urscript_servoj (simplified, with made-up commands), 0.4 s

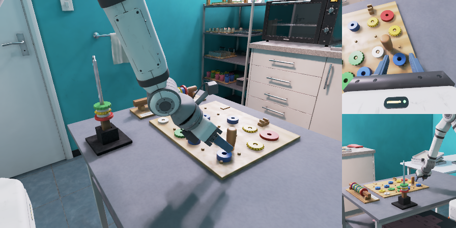R joints -8 32 126 -142 26 -19, 624 16 67, 68 -18 -71, -25 -97 0, 51. Torso joints 443. Base. Camera 227 -328 389, 51 75 -42, 81 -58 -4
servoj([-0.1331, 0.5524, 2.2077, -2.4843, 0.4511, -0.3305])
rq_move(137)
set_torso([0.443])
set_base([0.000, 0.000, 0.0000])

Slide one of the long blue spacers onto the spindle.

servoj([-0.1261, 0.6269, 2.1741, -2.5414, 0.4834, -0.2738])
